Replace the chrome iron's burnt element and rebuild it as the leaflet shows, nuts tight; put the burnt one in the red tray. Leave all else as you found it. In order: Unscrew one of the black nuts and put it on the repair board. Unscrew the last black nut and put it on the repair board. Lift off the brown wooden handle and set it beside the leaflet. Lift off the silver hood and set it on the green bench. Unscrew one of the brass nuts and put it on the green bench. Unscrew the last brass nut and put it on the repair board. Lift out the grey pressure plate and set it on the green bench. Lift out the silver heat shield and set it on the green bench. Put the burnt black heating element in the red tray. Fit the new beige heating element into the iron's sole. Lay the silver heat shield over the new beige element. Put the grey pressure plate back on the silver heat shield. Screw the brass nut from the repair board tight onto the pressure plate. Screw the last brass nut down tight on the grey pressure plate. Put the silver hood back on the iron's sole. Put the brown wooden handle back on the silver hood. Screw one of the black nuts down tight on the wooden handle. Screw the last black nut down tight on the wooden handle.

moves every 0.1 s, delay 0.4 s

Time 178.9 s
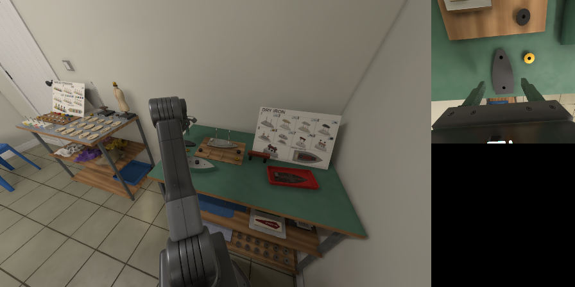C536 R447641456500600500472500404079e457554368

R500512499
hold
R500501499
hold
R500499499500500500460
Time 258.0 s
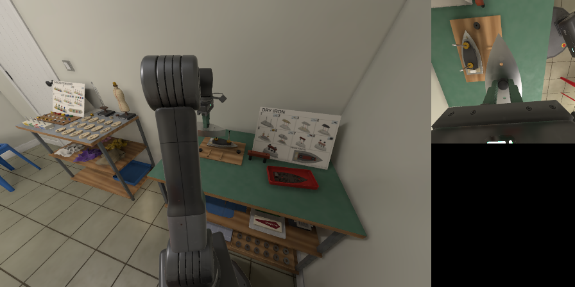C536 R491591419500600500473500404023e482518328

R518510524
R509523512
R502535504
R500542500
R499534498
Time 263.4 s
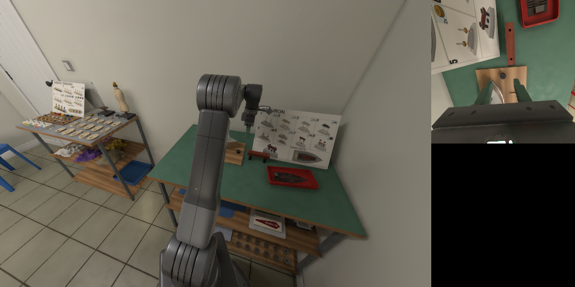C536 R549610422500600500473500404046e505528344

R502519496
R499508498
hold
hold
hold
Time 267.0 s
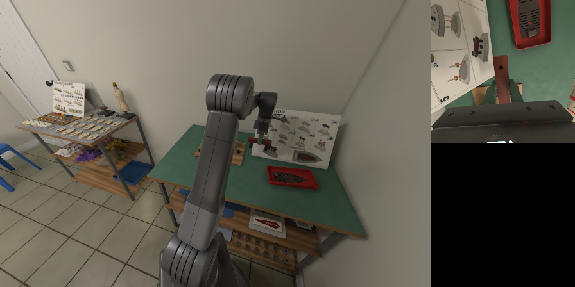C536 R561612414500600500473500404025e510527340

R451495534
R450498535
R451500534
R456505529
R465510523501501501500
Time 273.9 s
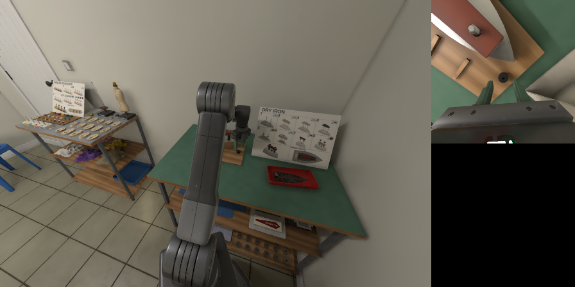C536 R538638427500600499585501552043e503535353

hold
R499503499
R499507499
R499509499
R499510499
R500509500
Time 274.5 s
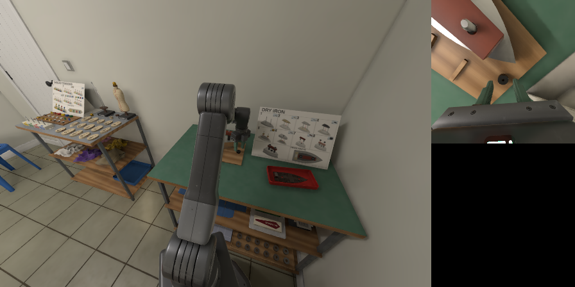C536 R537639428500600500585500552043e503536354

R500507500
R500504499
hold
hold
R499499499501500500460
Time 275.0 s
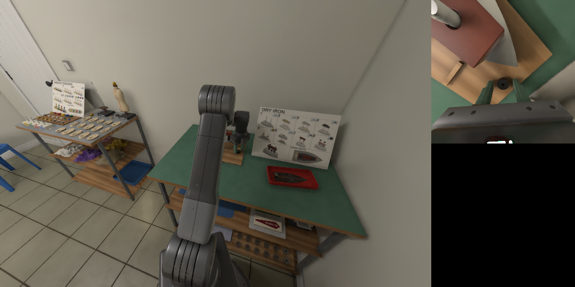C536 R537645428500600500585500552043e503538356

R499499499501500500460
R499499499500500500460
hold
R500499499500500500461
hold
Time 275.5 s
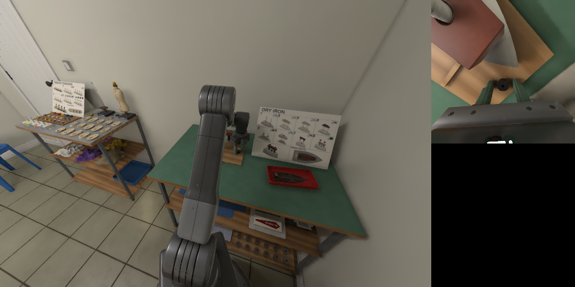C536 R537646428500600500585500552043e503538357

hold
hold
hold
R499499499
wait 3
R499492499
R499484499
R499471499500499500500
R499459500500496500500
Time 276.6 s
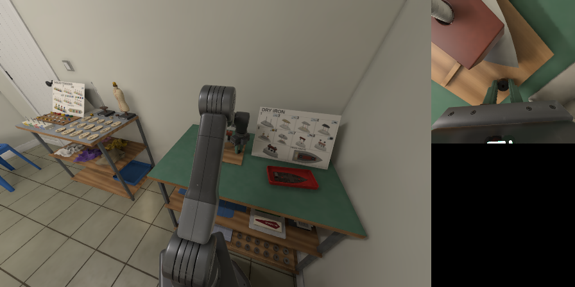C536 R537646428500600500585500552023e503538357

R497449502500487500500
R494446506500476500500
R491452509500464500500
R489462511500454500500
R488473512500450500500
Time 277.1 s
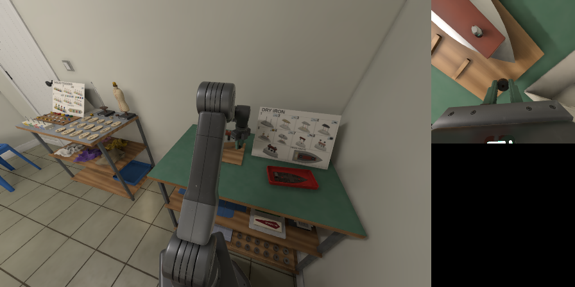C536 R537634428500600500584500554023e502534352

R488480513500450500500
R488485513500450500500
R488488512500449500500
R488491512501449500500
R488494513501450500500
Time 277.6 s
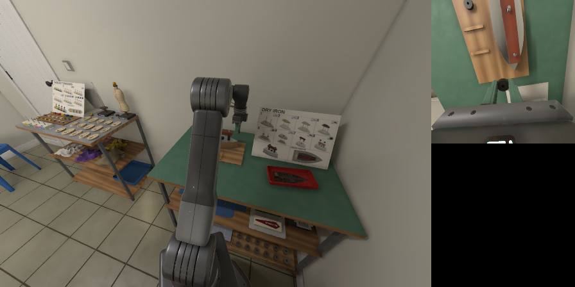C536 R532611433500600500528500596023e499531350

R488495512500451500500
R489497511500454500500
R492498508500465500500
R495499505500477500500
R497498502501489500500
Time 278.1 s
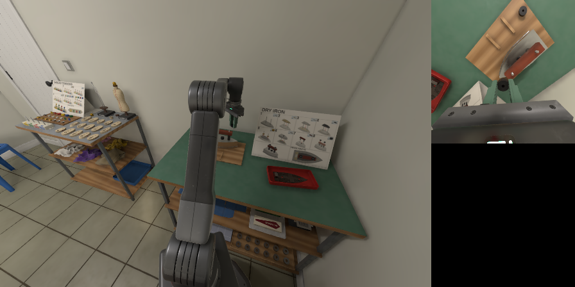C536 R526606441500600500437500578023e496535354

hold
hold
R499500499500500500500
hold
R499504499
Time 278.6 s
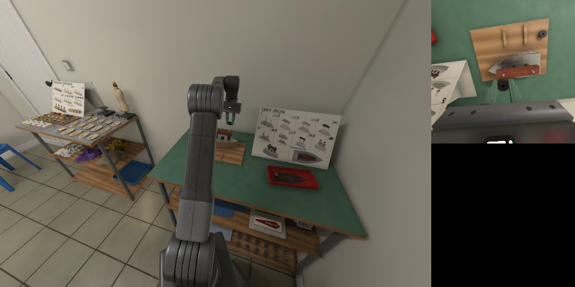C536 R523605445500600500405500532023e495537357

R499510498
R499516498
R500519499
R500517499
R499513498
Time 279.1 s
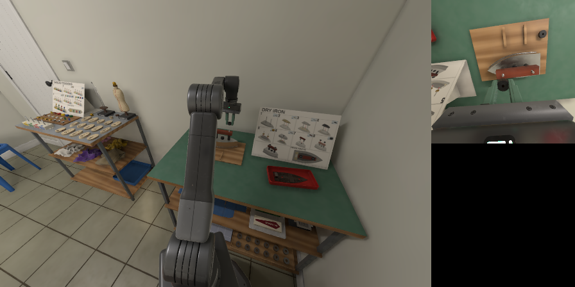C536 R522606445500600500405500531023e495537357

R499508498
R499506499
R500504499
hold
hold
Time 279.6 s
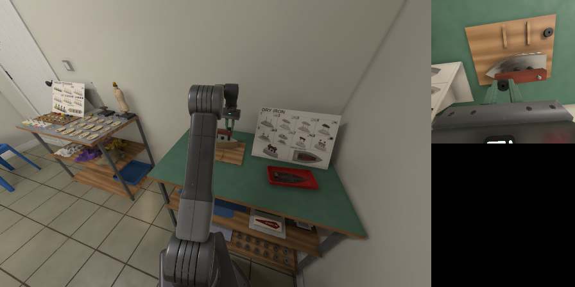C536 R522615445500600500405500531023e495538358

R499500499500513500500
R499500499500529500500
R499500499500542500500
R499500499500550500500
R499500499500554500500
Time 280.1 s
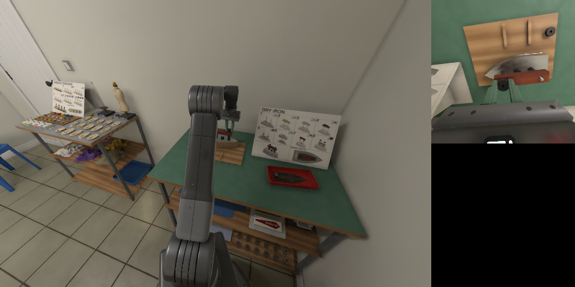C536 R522617445500600500405500531023e495539359

R499500499500555500500
R499500499500555500500
R499500499500556500500
R499500499500556500500
R499500499500555500500
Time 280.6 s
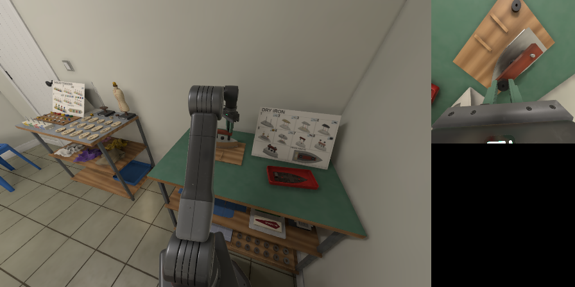C536 R522617445500600500455500589023e495539359

R499500499500555500500
R499500499500555500500
R499500499500555500500
R499500499500555500500
R499500499500556500500
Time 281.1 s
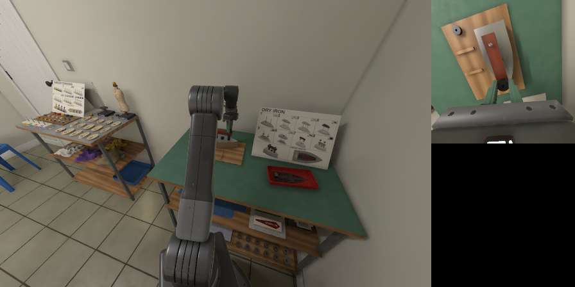C536 R522617445500600500554500584023e495539359

R499500499500556500500
R499500499500555500500
R499500499500555500500
R499500499500555500500
R499500499500555500500
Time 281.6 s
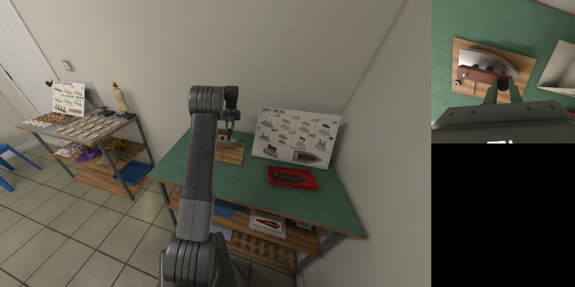C536 R522617445500600500600500496023e495539359

R499500499500555500500
R499500499500555500500
R499500499500556500500
R499500499500556500500
R499500499500555500500
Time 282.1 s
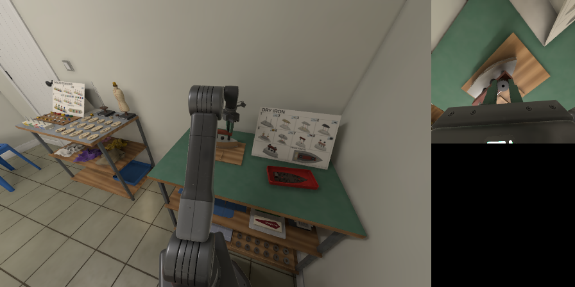C536 R522617445500600500547500412023e495539359

R499500499500555500500
R499500499500555500500
R499500499500554500500
R499500499500546500500
R499500499500535500511
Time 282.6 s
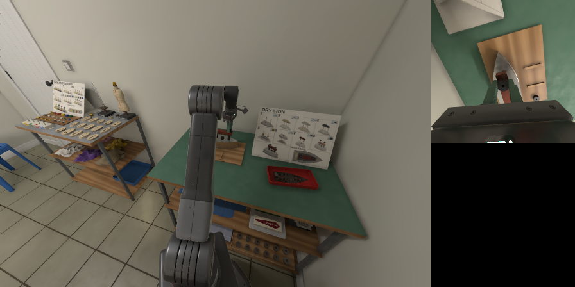C536 R522617445500600500448500415023e495539359

R499500499500520500500
hold
R499500499500502500500
hold
hold
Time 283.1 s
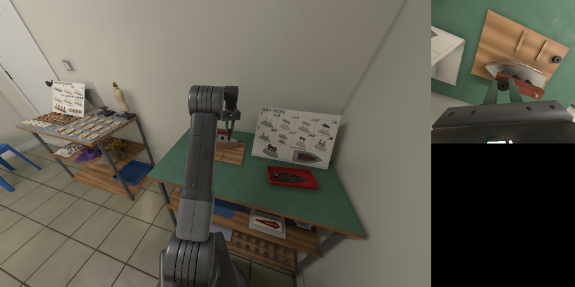C536 R522617445500600500401500486023e495539359

R500498498500497500500
R500498499500486500500
R499499499500472500500
R499499499500459500500
R499499499500450500500
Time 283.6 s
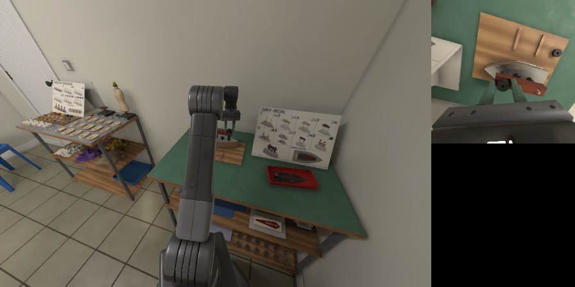C536 R522617445500600500400500493034e495539359

R500498499500446500500
R500499498500444500500
R499499498500444500500
R499499499500445500500
R499499499500445501500
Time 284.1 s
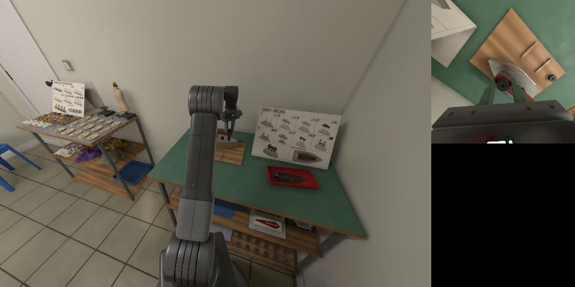C536 R522617445500600500421500438034e495539359

R500499499500445501500
R500499499500445500500
R499499499500445500500
R499499499500445500500
R499498499500445500500
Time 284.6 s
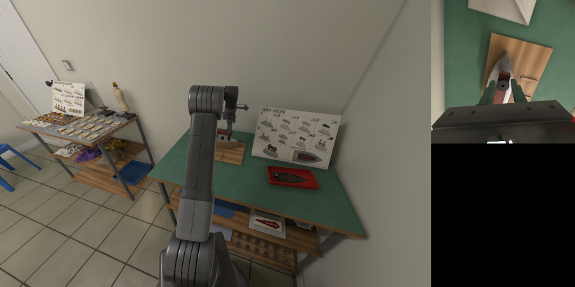C536 R522617445500600500515500401034e495539359

R499499499500445500500
R499499499500445500500
R500499498500445500500
R500499498501444500500
R499499499501444500500
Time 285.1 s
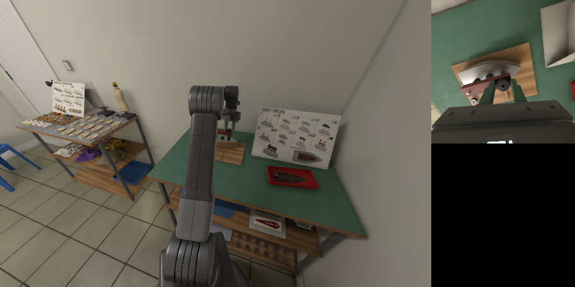C536 R522617445500600500593500464034e495539359

R499498499500445500500
R499499499500445500500
R500499499500447500500
R500499499500454500500
R499499499500465500466
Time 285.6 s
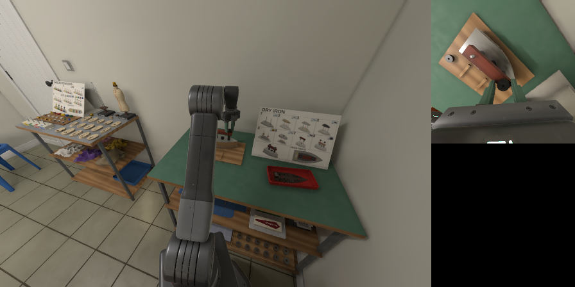C536 R522617445500600500577500563034e495539358

R499499498501480500500
hold
hold
hold
hold
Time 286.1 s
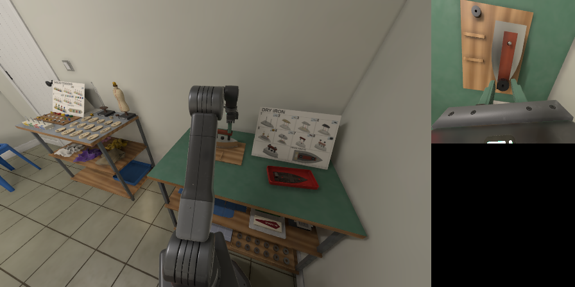C536 R522617445500600499499501600034e495539359

hold
hold
R500499499500514500500
R500499499500530500500
R500499499500542500500
R499499499500551500500
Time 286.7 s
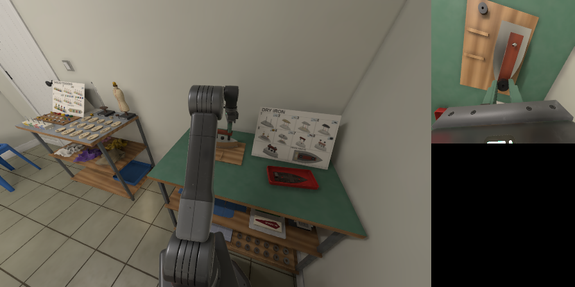C536 R522617445500600500493500600023e495538358

R499499499499555500500
R499499499499555500500
R499499498500555500500
R499499498500555500500
R499499498499555500500
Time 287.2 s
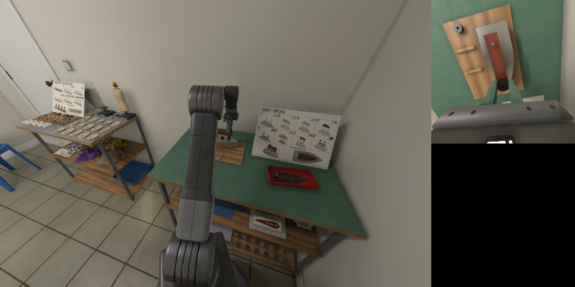C536 R522617445500600500551500586023e495538358

R499499498499555500500
R499499498500555500500
R499499498500555500500
R499499498500555500500
R499499498500555500500
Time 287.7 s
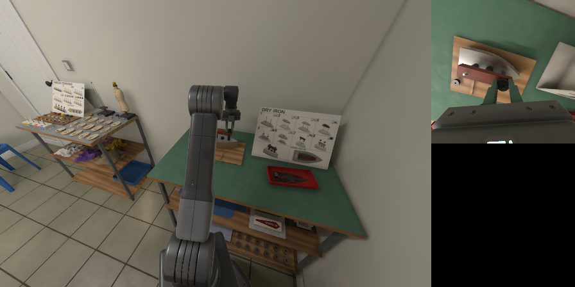C536 R522617445500600500600500499023e495538358

R499499499500556500500
R499499499500556500500
R499499499500555500500
R499499499500555500500
R499499499500555500500
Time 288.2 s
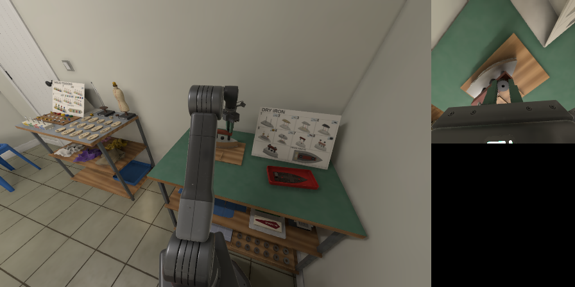C536 R522617445500600500549500413023e495538358

R499499499500555500500
R499499499501555500500
R499499499501554500500
R499499499500546500500
R499499499500535500511
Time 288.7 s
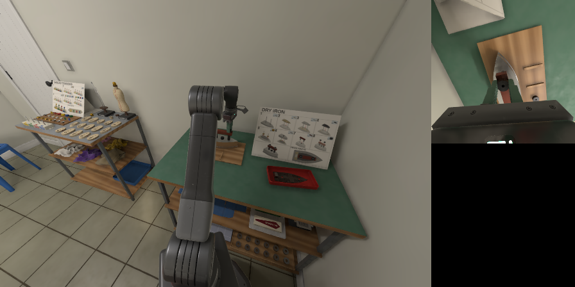C536 R522617445500600500448500414023e495539359

R499499499500520500500
hold
hold
hold
hold
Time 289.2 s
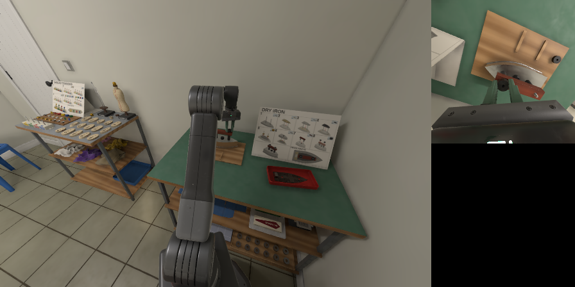C536 R522617445500600500401500487023e495539359

R500499499500498500500
R500499499500486500500
R499499498501472500500
R499499498501459500500
R499499499500450500500
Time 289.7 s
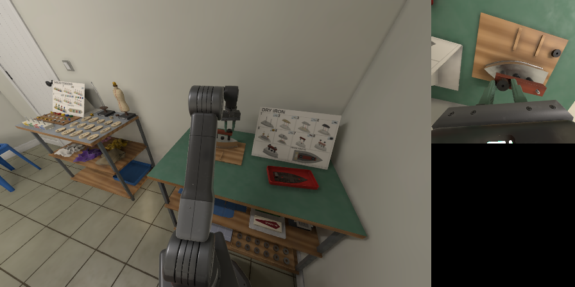C536 R522617445500600500400500493034e495539359

R500499500500446500500
R500499499500444500500
R499498498500444500500
R499499499500445500500
R499499499500445500500
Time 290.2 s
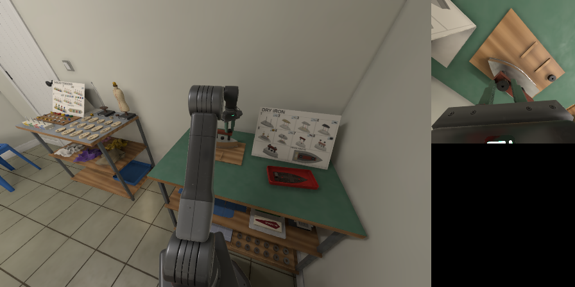C536 R522617445500600500421500438034e495539359

R500499499500445500500
R499499499500445500500
R499499499500445500500
R499499499500445500500
R500499498500445500500
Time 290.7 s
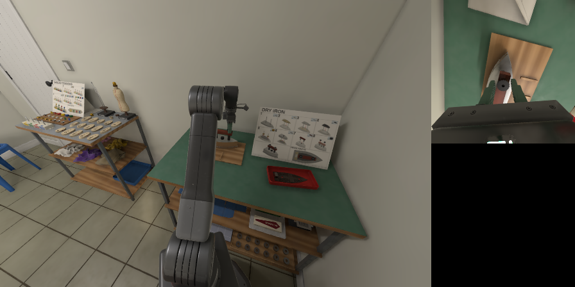C536 R522617445500600500515500401034e495539359

R500499498500445500500
R500499499500445500500
R499499499500445500500
R499499499500444500500
R499499499500444500500
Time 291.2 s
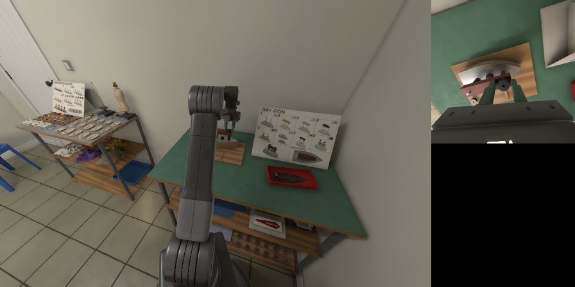C536 R522617445500600500593500464034e495539359

R499499499500445500500
R499499499500445500500
R500498499500447500500
R500499499500454500500
R499499499500465500466
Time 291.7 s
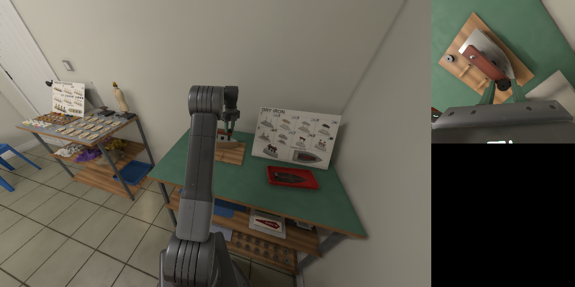C536 R522617445500600500577500563034e495539359

R499499498500480500500
hold
hold
hold
hold
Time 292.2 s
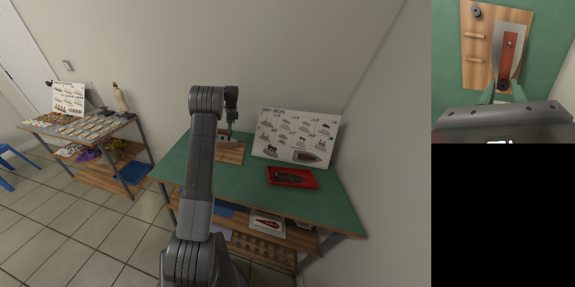C536 R522617445500600500499500600034e495539359

hold
hold
R499499499501514500500
R499499499501530500500
R499499499500542500500
R500499499500550500500
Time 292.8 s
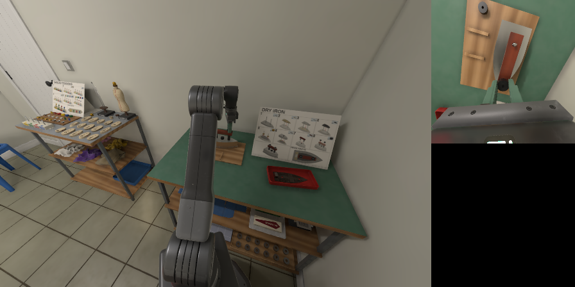C536 R522617445500600500493500600023e495539359

R500499499501554500500
R500499499500555500500
R499499499500556500500
R499499499500556499500
R499499499500555499500
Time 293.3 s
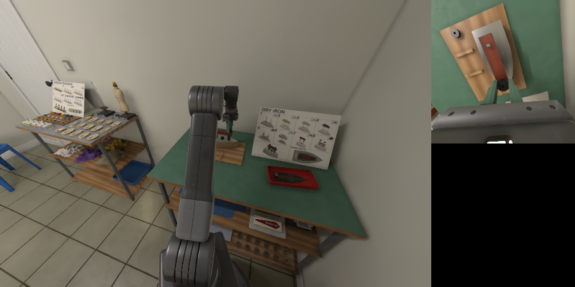C536 R522617445500600500559500581023e495539359

R499499499500555499500
R499499499500555500500
R499499498500555500500
R499499498500555500500
R499499499500555500500
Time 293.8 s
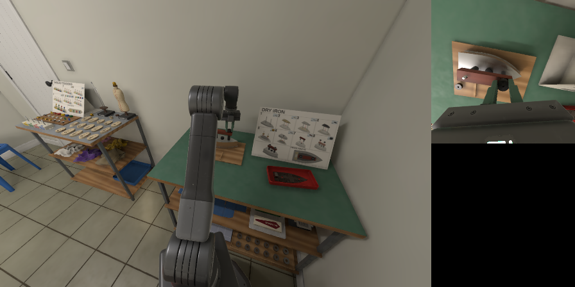C536 R522617445500600500599500489023e495539359

R499499499500555500500
R499499499500556500500
R499499499500556500500
R499499499500555500500
R499499499500555500500
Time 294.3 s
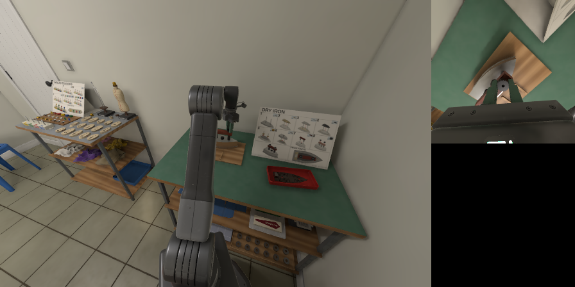C536 R522617445500600500540500408023e495539358

R499499499500555500500
R499499499500555500500
R499499499500554500500
R499499499500546500500
R499499499500535500511
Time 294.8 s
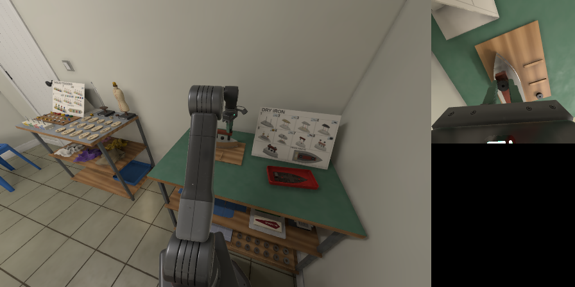C536 R522617445500600500440500420023e495538358

R499499499500520500500
hold
hold
hold
hold
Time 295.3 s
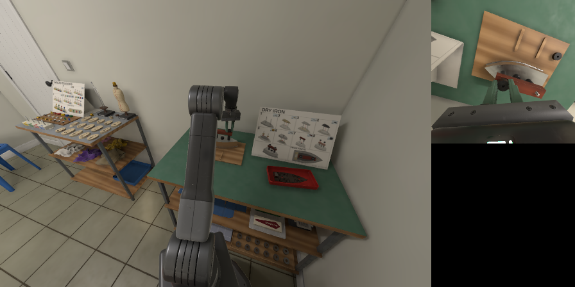C536 R522617445500600500400500491023e495539359

R500499499500498500500
R500499499500486500500
R499499499500472500500
R499499498500459500500
R499499498500449500500
R500499499500445500500
